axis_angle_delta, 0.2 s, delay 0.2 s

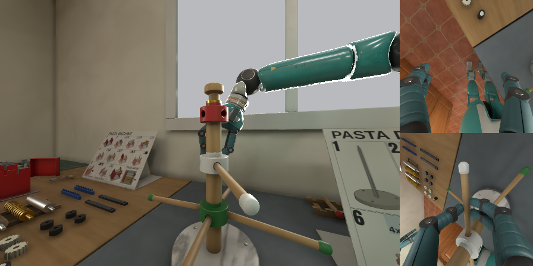R 490 -252 198, 21 45 -87, -39 -77 -50, 8, tips 0 -12 144, 12 12 146, -12 13 146. L 419 178 190, -1 -1 -100, 0 -100 1, 126, tips 0 75 145, 12 -74 147, -12 -74 147. Base. Head -31 0. Camera 186 -46 256, 86 -51 0, -51 -86 0

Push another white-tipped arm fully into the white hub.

right position: -1.1 0.6 -0.1; rotation: 0.26 0.90 0.35 1.5; gripper: 0.0; thumb: 0.0 0.5 -0.2; index: 0.0 -0.4 -0.2; middle: 0.0 -0.3 -0.1
left position: 0.0 0.0 0.0
base: 0.0 0.0 0.0
